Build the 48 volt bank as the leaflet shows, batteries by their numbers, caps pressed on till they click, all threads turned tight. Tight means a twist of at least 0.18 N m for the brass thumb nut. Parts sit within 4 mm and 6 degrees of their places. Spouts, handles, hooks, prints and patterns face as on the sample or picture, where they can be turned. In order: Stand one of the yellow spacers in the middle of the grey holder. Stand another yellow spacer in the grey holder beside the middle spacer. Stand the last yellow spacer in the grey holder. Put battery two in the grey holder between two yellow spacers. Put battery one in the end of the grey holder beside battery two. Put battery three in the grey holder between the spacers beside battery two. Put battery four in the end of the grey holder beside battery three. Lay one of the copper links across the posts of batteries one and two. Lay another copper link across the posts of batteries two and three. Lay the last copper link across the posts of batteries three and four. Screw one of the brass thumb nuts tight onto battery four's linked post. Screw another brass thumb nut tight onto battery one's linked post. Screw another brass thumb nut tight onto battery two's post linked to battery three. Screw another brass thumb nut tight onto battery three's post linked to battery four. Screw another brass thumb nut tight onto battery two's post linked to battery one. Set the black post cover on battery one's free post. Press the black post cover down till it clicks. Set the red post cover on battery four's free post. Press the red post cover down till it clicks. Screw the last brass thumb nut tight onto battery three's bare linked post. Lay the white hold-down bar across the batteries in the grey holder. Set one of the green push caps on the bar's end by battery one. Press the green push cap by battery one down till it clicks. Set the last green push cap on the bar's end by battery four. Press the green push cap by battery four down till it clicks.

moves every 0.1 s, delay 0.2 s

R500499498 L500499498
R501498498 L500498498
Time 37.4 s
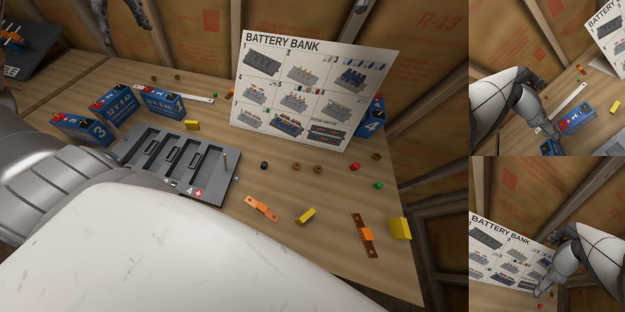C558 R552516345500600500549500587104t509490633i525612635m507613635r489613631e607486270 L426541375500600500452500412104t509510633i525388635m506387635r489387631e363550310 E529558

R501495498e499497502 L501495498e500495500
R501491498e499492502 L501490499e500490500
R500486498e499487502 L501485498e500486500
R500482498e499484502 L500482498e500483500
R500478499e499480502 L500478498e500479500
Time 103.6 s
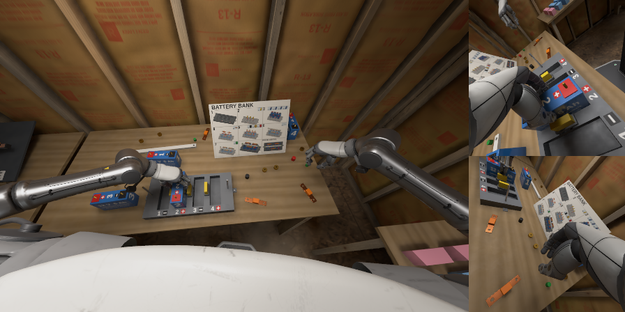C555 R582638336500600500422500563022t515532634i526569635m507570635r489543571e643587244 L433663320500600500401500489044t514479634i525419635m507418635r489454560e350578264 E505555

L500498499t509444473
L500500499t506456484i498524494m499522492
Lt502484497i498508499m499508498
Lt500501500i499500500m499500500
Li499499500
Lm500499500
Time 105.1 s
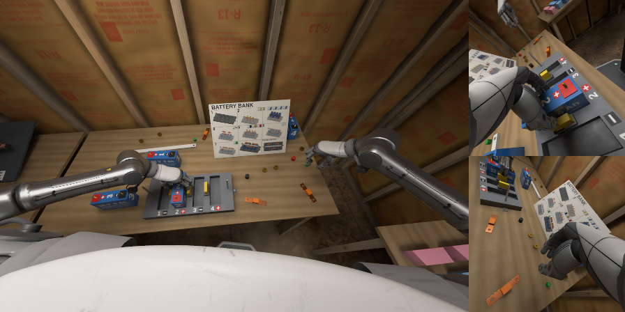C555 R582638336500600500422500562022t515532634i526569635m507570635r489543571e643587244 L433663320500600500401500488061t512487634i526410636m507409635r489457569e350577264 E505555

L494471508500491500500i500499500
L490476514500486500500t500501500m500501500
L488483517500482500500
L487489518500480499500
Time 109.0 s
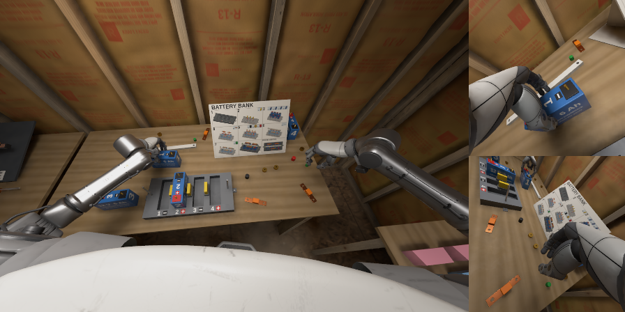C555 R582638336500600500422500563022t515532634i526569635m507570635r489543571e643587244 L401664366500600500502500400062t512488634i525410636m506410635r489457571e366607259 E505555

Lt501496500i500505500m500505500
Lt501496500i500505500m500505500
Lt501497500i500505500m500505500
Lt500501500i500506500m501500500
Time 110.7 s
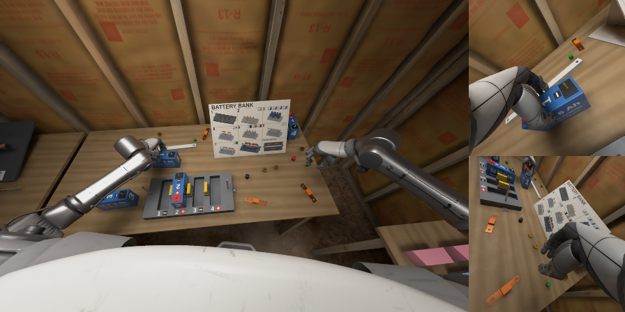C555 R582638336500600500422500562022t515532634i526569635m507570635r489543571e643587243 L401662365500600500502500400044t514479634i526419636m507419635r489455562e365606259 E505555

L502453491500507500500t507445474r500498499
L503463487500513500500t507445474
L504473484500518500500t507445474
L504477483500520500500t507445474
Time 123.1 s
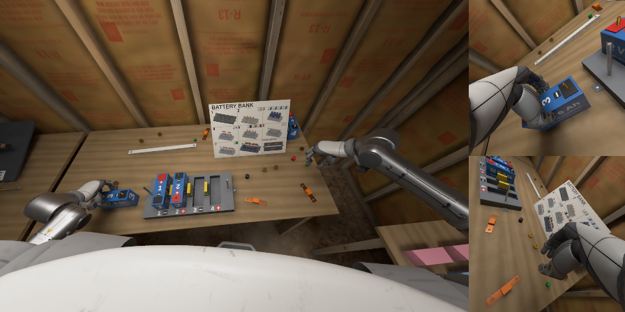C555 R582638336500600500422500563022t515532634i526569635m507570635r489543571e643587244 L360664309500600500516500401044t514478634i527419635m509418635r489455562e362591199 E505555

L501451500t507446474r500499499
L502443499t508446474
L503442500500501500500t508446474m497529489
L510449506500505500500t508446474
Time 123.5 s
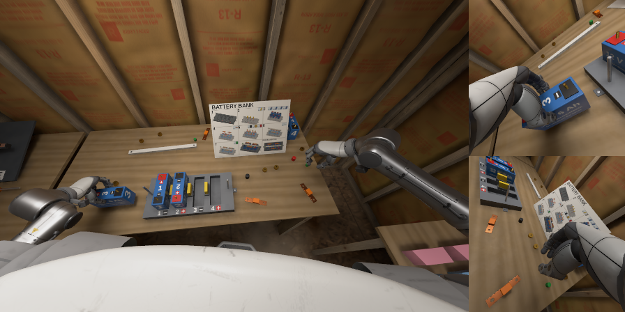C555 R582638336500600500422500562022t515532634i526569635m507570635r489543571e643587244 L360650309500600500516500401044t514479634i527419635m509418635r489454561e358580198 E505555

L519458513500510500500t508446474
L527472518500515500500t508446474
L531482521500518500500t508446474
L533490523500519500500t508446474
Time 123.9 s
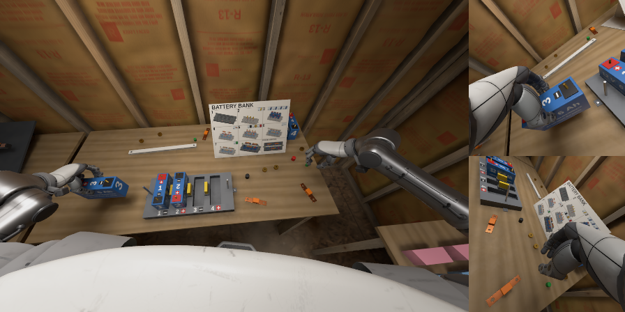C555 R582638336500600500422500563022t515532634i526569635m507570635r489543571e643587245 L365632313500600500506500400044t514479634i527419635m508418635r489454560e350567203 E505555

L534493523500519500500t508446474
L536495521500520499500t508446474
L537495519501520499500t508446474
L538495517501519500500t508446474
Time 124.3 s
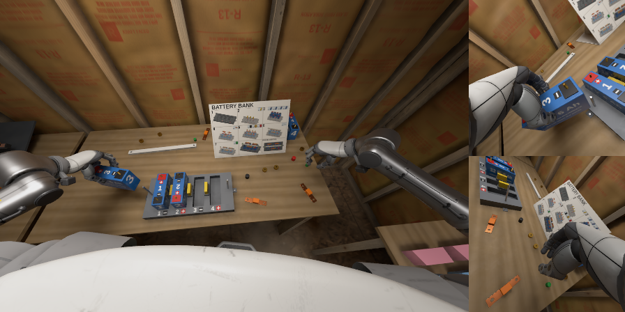C555 R582638336500600500422500562022t515532634i526569635m507570635r489543571e643587244 L379629323499600499479499402044t514479634i527419635m508418635r489454560e345559219 E505555

L539495515501519500500t508446474
L540495513501520499500t508446474
L540495510500520499500t508446474
L541494507500519499500t508446474
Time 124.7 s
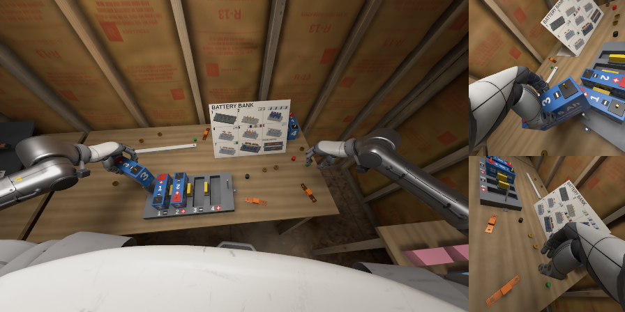C555 R582638336500600500422500563022t515532634i526569635m507570635r489543571e643587244 L394629330499600500452499412044t514479634i527419635m508418635r489454560e342554235 E505555

L542494504501519500500t508446474
L542495500501519499500t508446474
L542495497500520499500t509446474
L542495494500520499500t509446474
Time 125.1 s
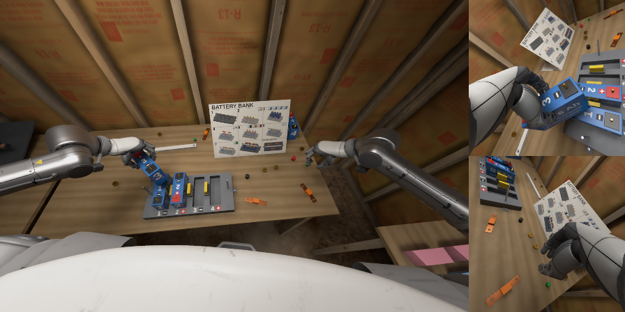C555 R582638336500600500422500562022t515532634i526569635m507570635r489543571e643587243 L409628333499600500433499426044t514479634i527419635m508418635r489454560e342553246 E505555

L543495492500520499500t509445474
L542495490500519499500t509445474
L541495487500519499500t509445474
L540497486501519499500t509445474
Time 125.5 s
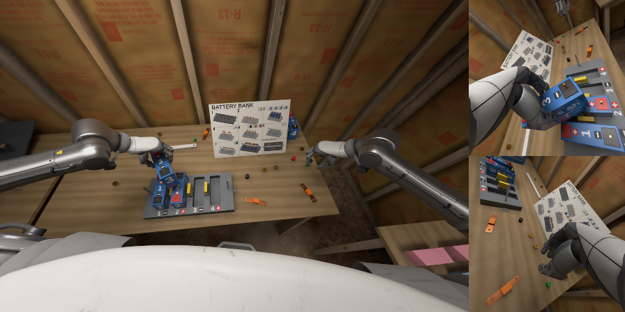C555 R582638336500600500422500563022t515532634i526569635m507570635r489543571e643587244 L426628331499600500415499448044t514479634i527419635m508418635r489454560e344560257 E505555

L540501485500520499500t509445474
L537507485500519500500t509445474
L533515487500518500500t509445474
L523529491500511499500t509445474
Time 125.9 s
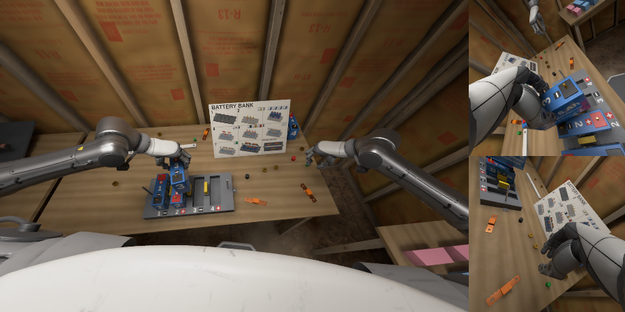C555 R582638336500600500422500562022t515532634i526569635m507570635r489543571e643587244 L442628326500600500403500474044t514479634i527419635m508418635r489454560e349569268 E505555

L513541494500504499500t509445474
L505540496t509445473
L501532497t509445473e509524492
L499521498t509445473
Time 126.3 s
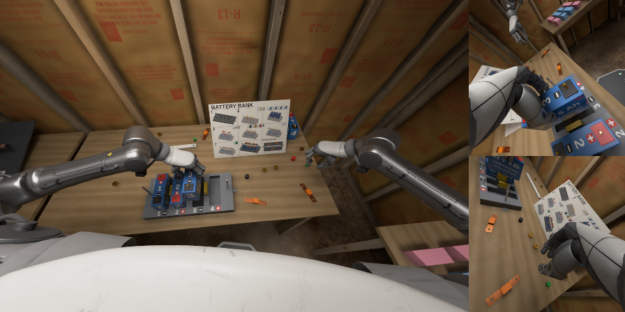C555 R582638335500600500422500562022t515532634i526569635m507570635r489543571e642587243 L453643322500600500400500491044t514479634i527419635m508418635r489454560e356586272 E505555

L499513499t509445474
L500504499t509445473
Lt509445473
Lt509445473
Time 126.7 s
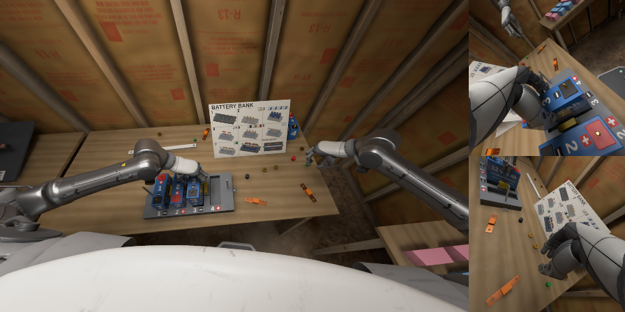C555 R582638336500600500422500563022t515532634i526569635m507570635r489543571e643587243 L453652322500600500400500491044t514479634i527419635m508418635r489454560e358591270 E505555

Lt509445473
Lt510445473
Lt510445473
Lt510445473
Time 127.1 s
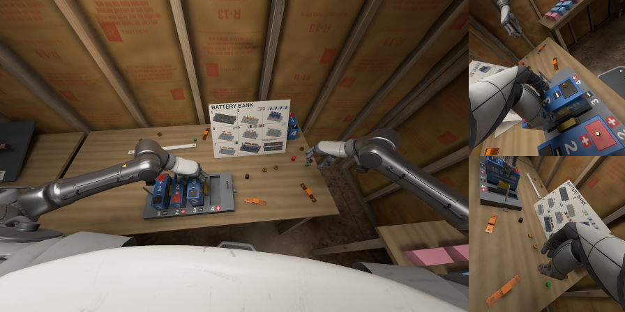C555 R582638336500600500422500563022t515532634i526569635m507570635r489543571e643587243 L453652322500600500400500490044t514479634i527419635m508418635r489454560e358591270 E505555

Lt510445473
Lt510445473
Lt510445473
Lt510445473
L499499499500499500500t510445473
L498501499500497500500t510445473
L498505499t510445473
L499509498t510445473
L500512498t510445473
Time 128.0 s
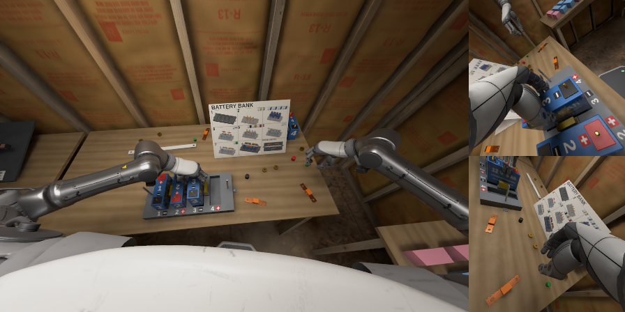C555 R582638336500600500422500562022t515532634i526569635m507570635r489543571e643587243 L452654322500600500401500488044t514479634i527419635m508418635r489454560e358592269 E505555

L500513499t510445473
L500514499t510445473
L500513498
L500507498
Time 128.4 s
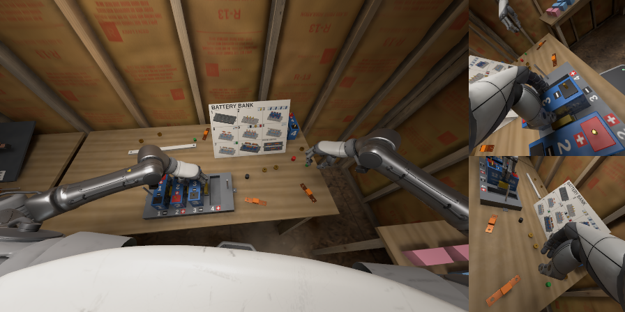C555 R582638336500600500422500563022t515532634i526569635m507570635r489543571e643587243 L452660322500600500401500488044t514479634i527419635m508418635r489454560e360595268 E505555

L500501499
hold
hold
L499500499t508457484i496524494m498523492
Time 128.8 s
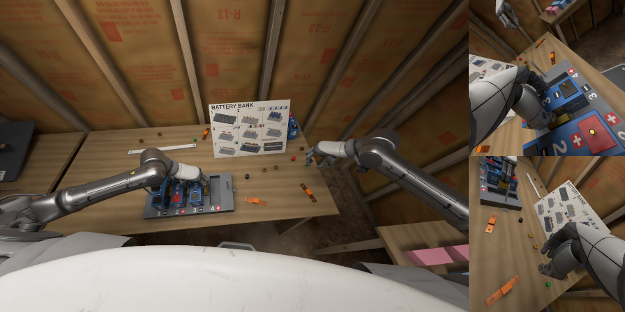C555 R582638336500600500422500563022t515532634i526569635m507570635r489543571e642587244 L452663322500600500401500488044t514479634i527419635m508418635r489454560e360596268 E505555

Lt502484497i499508499m499508498
Lt500501500i501500500m500500501
Li501500500m501500500
Li500499500m501500500
Lt500500499m500500499
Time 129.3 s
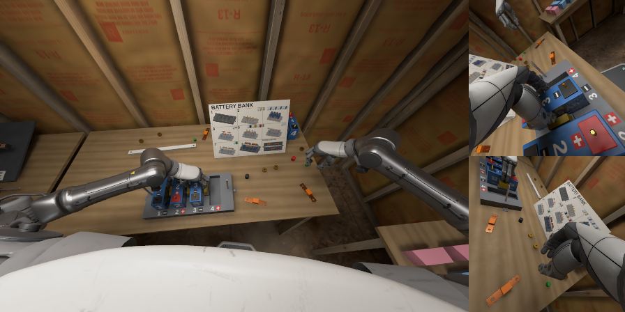C555 R582638336500600500422500563022t515532634i526569635m507570635r489543571e642587244 L452663322500600500401500488047t514480634i527417636m508417636r489454560e360596268 E505555

Lt500502500i500498500m500498500
Lt499506499i499494499m499494499r500501503
Lt499507500i499492499m498492499r500502506
Lt499503501i499495500m498495500r500503507
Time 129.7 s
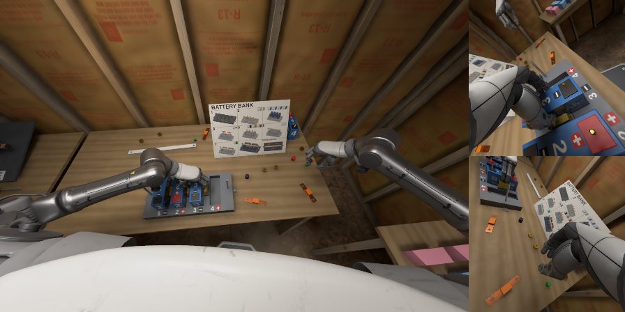C555 R582638336500600500422500563022t515532634i526569635m507570635r489543571e642587244 L452663322500600500401500488053t513483633i527414635m509413636r489454561e360596268 E505555

L500498499i499500500m499500500r500502507
L500492499t500498500i500503500m500503500
L500483499t500498500i500504500m500504500r500500503
L500472499i500503500m500503500
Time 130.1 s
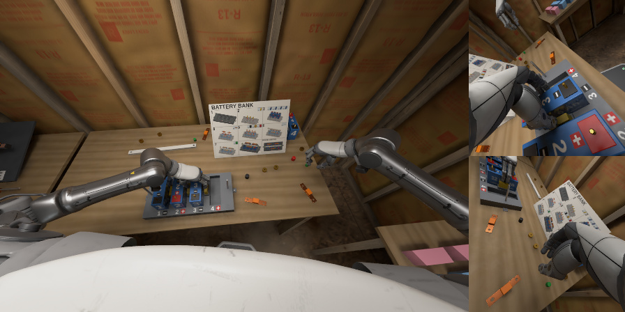C555 R582638336500600500422500563022t515532634i526569635m507570635r489543571e642587244 L452662322500600500401500488060t513486634i526410635m507410635r489457569e360596268 E505555

L500465499t500499500m500503500r500500501
L500468499i500501500
L500477499
L500488499
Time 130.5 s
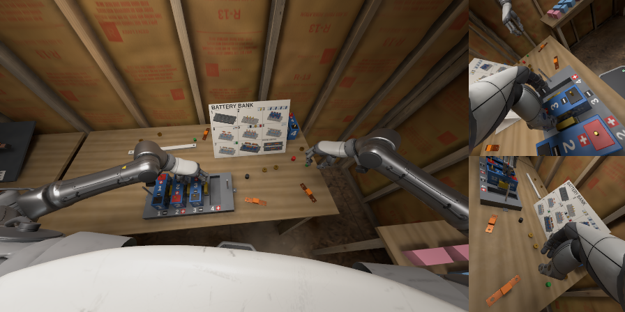C555 R582638336500600500422500562022t515532634i526569635m507570635r489543571e642587244 L452651322500600500401500488056t513485634i526413635m507413635r489457571e358591270 E505555

hold
hold
hold
hold
hold
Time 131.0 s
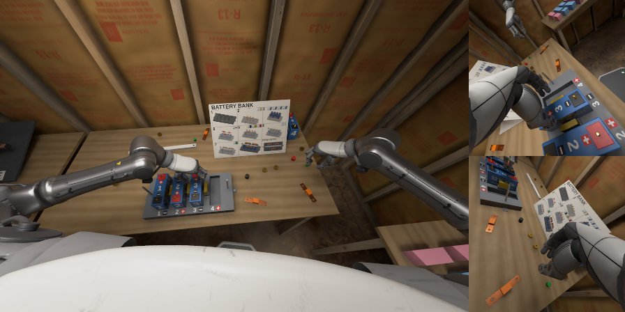C555 R582638336500600500422500562022t515532634i526569635m507570635r489543571e642587244 L452647322500600500401500488055t513484634i526414635m507414635r489457571e356588271 E505555

L499500499
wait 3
B501499504
B505497514
B511494528
B517491542
B522489555
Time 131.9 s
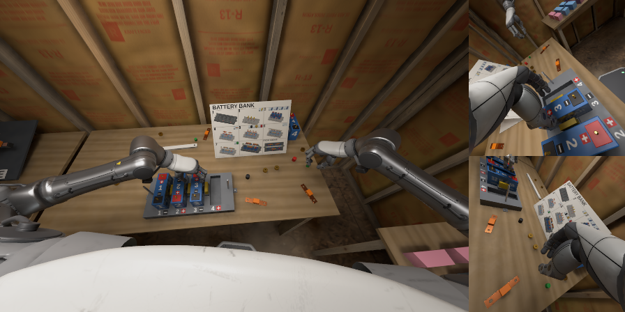C555 R582638336500600500422500563022t515532634i526569635m507569635r489543571e643587247 L452647323500600500401500488055t513484634i526414635m507414635r489457571e356588271 E505555

B527487565
B530485571
B531485575
B530485576
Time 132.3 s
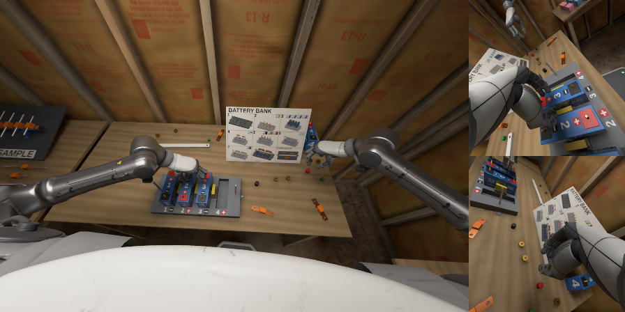C555 R582638336500600500422500563022t515532634i526569635m507570635r489543571e643587250 L452647323500600500401500488055t513484634i526414635m507414635r489457571e356588269 E505555

B529486572
B526487565
B522489556
B517491544
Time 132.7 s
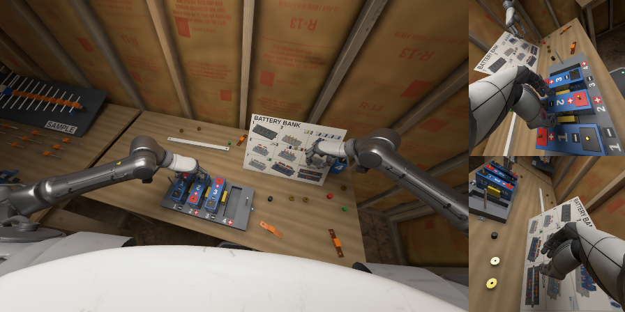C555 R582638336500600500422500562022t515532634i526569635m507570635r489543571e642587248 L452647322500600500401500488055t513484634i526414635m507414635r489457571e356588269 E505555

B512494529
B506497514
hold
hold
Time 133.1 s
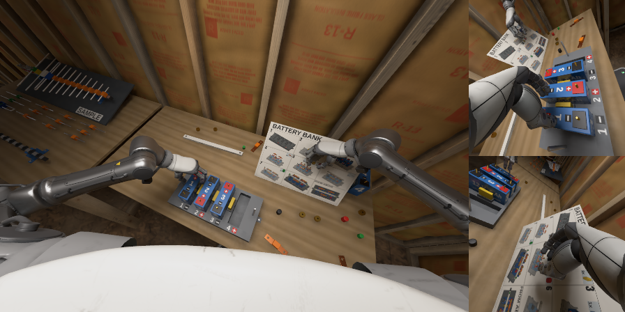C555 R582638335500600500422500562022t515532634i526569635m507570635r489543571e642587243 L452647322500600500401500488055t513484634i526414635m507414635r489457571e356587270 E505555

hold
hold
hold
R501491500t499496500i500504500m500504500 L493498504500497500500
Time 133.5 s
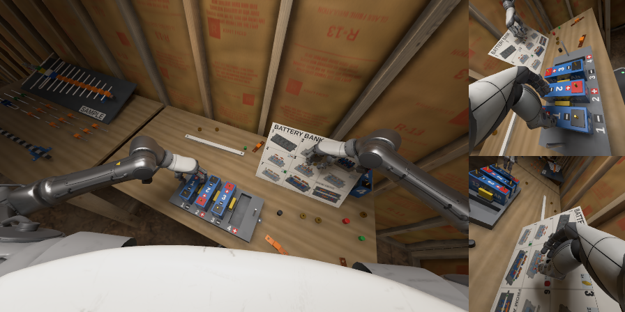C555 R582638336500600500422500563022t515532634i526569635m507570635r489543571e643587244 L452647322500600500401500488055t513484634i526414635m507414635r489457571e356588271 E505555

R503480499500499499500t499493500i500508500m500507500 L484496508500494500500
R513468498499497498500t498490500i500511500m500510500 L471494514500489500500
R525462499498496498500t498489500i500511500m500511500 L461492519500486500500
R538463501498496498500t498489500i500511500m500511500 L455491523500483500500
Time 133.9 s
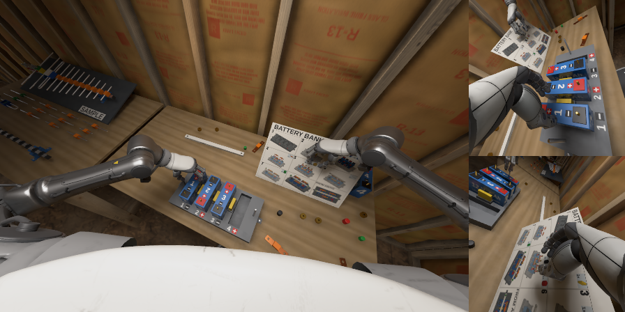C555 R583635336500600500422500562029t515528634i526573635m507573635r489543571e643584244 L449646324500600500401500484055t513484634i526414635m507414635r489457571e355586269 E505555

R546469501498497498500t498489500i500510500m500511500 L453491525500482500500
R552475501498497498500 L453490526500482500500
R553478501498496497500 L453490526501482501500
R554479501498496497500 L454490525501483501500
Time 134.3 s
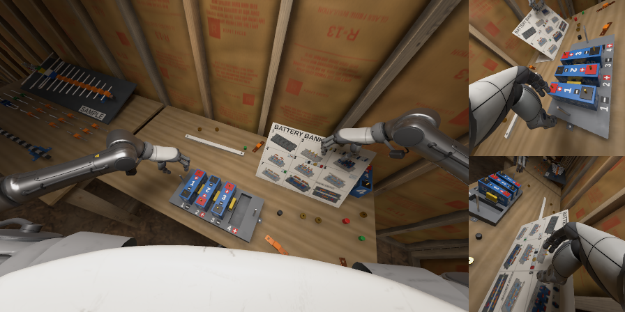C555 R597620336503600498419504558056t513515634i526587635m507587635r489543571e649569243 L432643333501600499408500461055t513484634i526414635m507414635r489457571e349575264 E505555

R553479501498496497500 L458491523500484501500
R553479501498497497500 L467493517500487501500
R554479501499497497500 L478495511501491500500
R554481501499496497500 L489498505
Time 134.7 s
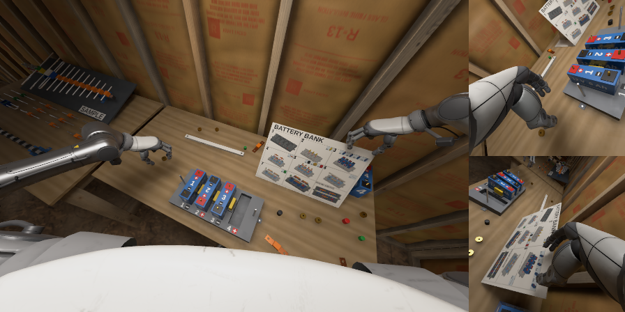C555 R622611337507600495415508552063t512511634i526590635m507591635r489543571e651558242 L411639345500600499422500438055t513484634i526414635m507414635r489457571e345565259 E505555

R553484501498496497500 L496499501
R550494501498497497500 L500499499500500501500
R543508501498498497500
R527529500
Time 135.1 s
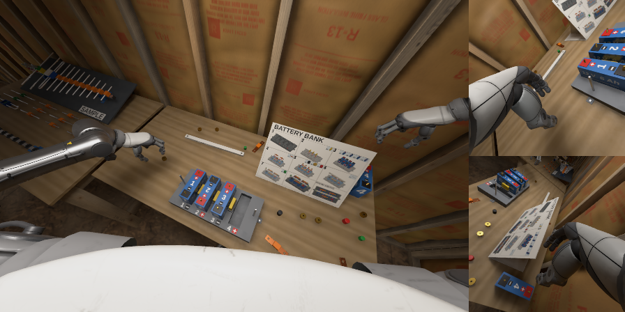C555 R645603338510599494413511548063t512511634i526590635m507591635r489543571e651556247 L407638348501600500425500434055t513484634i526414635m507414635r489457571e345564259 E505555

R512545499
R503555498
R500557498
R499557499
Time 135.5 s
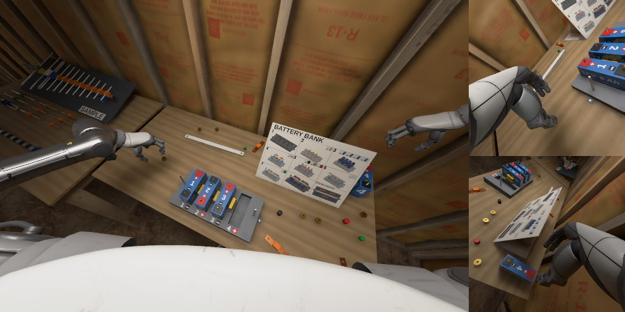C555 R655617338512599493412513546063t512511634i526590635m507591635r489543571e649564250 L407638347500600500425500434055t513484634i526414635m507414635r489457571e345564259 E505555

R499555499
R499548499
R499538499
R499525499
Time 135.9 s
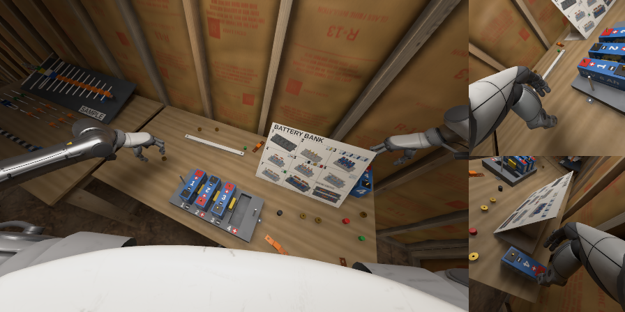C555 R655640338512599493413514546063t512511634i526590635m507591635r489543571e645576252 L407638347500600500425500434055t513484634i526414635m507414635r489457571e345564259 E505555

R499515499
R499506498
hold
hold
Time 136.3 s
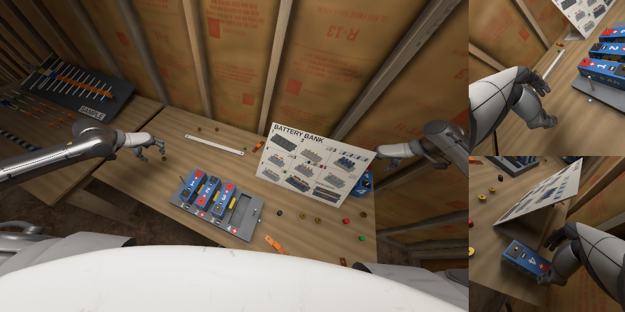C555 R655650338512599493413514546063t512511634i526590635m507591635r489543571e643580253 L407638347500600500425500434055t513484634i526414635m507414635r489457571e345564258 E505555

hold
hold
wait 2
R499507498
R499515497
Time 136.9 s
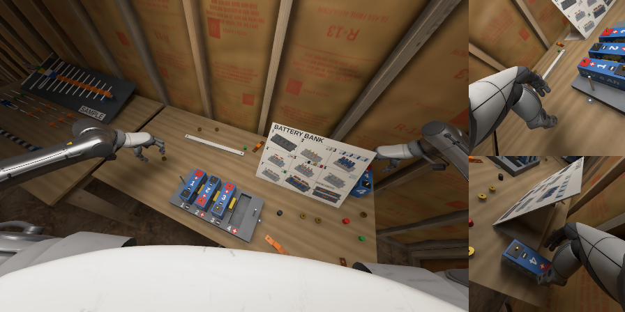C555 R655651338512599493413514546063t512511634i526590635m507591635r489543571e643580253 L407638347500600500425500434055t513484634i526414635m507414635r489457571e345564259 E505555

R499523497
R500525498
R499523499
R500516499t500503500i500498500m500499500
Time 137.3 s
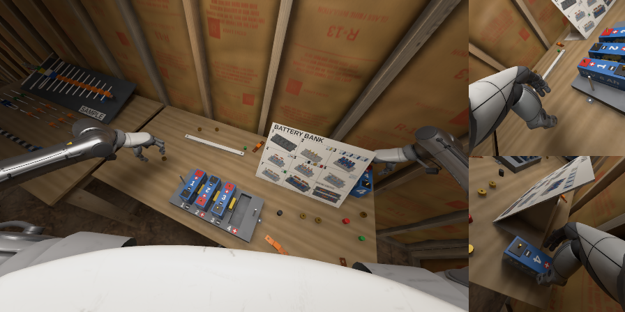C555 R655659337512599493413514546063t512511634i526590635m507591635r489543571e641584254 L407638347500600500425500434055t513484634i526414635m507414635r489457571e345564259 E505555

R500509499t501506500i500494500m500495500
hold
Rt501505500i500495500m500495500
Rt501504500i500495500m500496500
